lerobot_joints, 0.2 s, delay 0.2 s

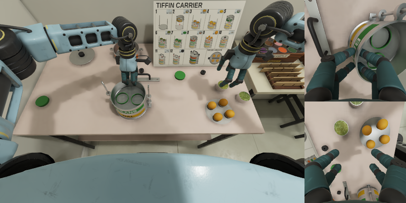R joints 105 68 -107 111 -86 85 48, 443 -298 160, 0 0 -100, -100 10 0, 65, tips 19 -41 131, 19 41 131, -19 41 131, -19 -40 131. L joints 89 25 -102 84 -80 85 -128, 465 96 93, -22 2 -98, -97 8 22, 1, tips 18 10 130, 19 -8 131, -19 -8 131, -19 10 131. Torso joints 675. Base. Head 0 63. Camera 117 -1 575, 45 0 -89, 0 -100 0
{"right_j1.pos": 104.5, "right_j2.pos": 67.7, "right_j3.pos": -107.0, "right_j4.pos": 110.9, "right_j5.pos": -86.2, "right_j6.pos": 84.8, "right_j7.pos": 47.9, "right_grip.pos": 58, "right_thumb_x.pos": 18.6, "right_thumb_y.pos": -40.7, "right_thumb_z.pos": 130.8, "right_index_x.pos": 18.6, "right_index_y.pos": 40.6, "right_index_z.pos": 130.9, "right_middle_x.pos": -18.6, "right_middle_y.pos": 40.8, "right_middle_z.pos": 131.4, "right_ring_x.pos": -18.6, "right_ring_y.pos": -40.5, "right_ring_z.pos": 131.4, "left_j1.pos": 89.2, "left_j2.pos": 25.4, "left_j3.pos": -102.0, "left_j4.pos": 83.5, "left_j5.pos": -79.5, "left_j6.pos": 85.4, "left_j7.pos": -127.8, "left_grip.pos": 1, "left_thumb_x.pos": 18.0, "left_thumb_y.pos": 9.6, "left_thumb_z.pos": 130.5, "left_index_x.pos": 18.6, "left_index_y.pos": -7.6, "left_index_z.pos": 130.7, "left_middle_x.pos": -18.6, "left_middle_y.pos": -7.6, "left_middle_z.pos": 130.8, "left_ring_x.pos": -18.6, "left_ring_y.pos": 9.6, "left_ring_z.pos": 131.1, "t1.pos": 675.3, "forward.pos": 0.0, "left.pos": 0.0, "turn_left.pos": 0.0, "pan.pos": 0.0, "tilt.pos": 62.9}

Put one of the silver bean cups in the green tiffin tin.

{"right_j1.pos": 104.6, "right_j2.pos": 67.7, "right_j3.pos": -107.0, "right_j4.pos": 110.9, "right_j5.pos": -86.2, "right_j6.pos": 84.8, "right_j7.pos": 47.9, "right_grip.pos": 59, "right_thumb_x.pos": 18.6, "right_thumb_y.pos": -40.9, "right_thumb_z.pos": 130.8, "right_index_x.pos": 18.6, "right_index_y.pos": 40.9, "right_index_z.pos": 130.7, "right_middle_x.pos": -18.6, "right_middle_y.pos": 41.6, "right_middle_z.pos": 131.1, "right_ring_x.pos": -18.6, "right_ring_y.pos": -41.3, "right_ring_z.pos": 131.1, "left_j1.pos": 89.2, "left_j2.pos": 25.4, "left_j3.pos": -102.1, "left_j4.pos": 83.5, "left_j5.pos": -79.5, "left_j6.pos": 85.4, "left_j7.pos": -127.8, "left_grip.pos": 16, "left_thumb_x.pos": 18.1, "left_thumb_y.pos": 17.4, "left_thumb_z.pos": 130.5, "left_index_x.pos": 18.6, "left_index_y.pos": -16.8, "left_index_z.pos": 130.7, "left_middle_x.pos": -18.6, "left_middle_y.pos": -16.8, "left_middle_z.pos": 130.8, "left_ring_x.pos": -18.6, "left_ring_y.pos": 18.2, "left_ring_z.pos": 131.1, "t1.pos": 675.2, "forward.pos": 0.0, "left.pos": 0.0, "turn_left.pos": 0.0, "pan.pos": -0.1, "tilt.pos": 62.8}
